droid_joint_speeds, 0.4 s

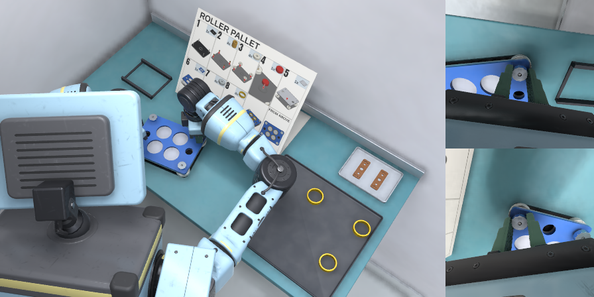R joints 113 32 -76 90 83 -100 135, 562 -170 48, 0 0 -100, -98 -20 0, 24. L joints 125 16 -92 93 94 -89 -139, 501 20 50, 1 0 -100, 59 81 0, 24. Torso joints 359. Base. Camera -142 -366 1231, 49 9 -87, 14 -99 -2

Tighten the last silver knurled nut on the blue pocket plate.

[0.00, 0.00, 0.00, 0.00, 0.00, 0.00, 0.01, 0.46, 0.00, 0.00, 0.00, 0.00, 0.00, 0.00, 0.00, 0.67, 0.000, 0.000, 0.000, 0.000]
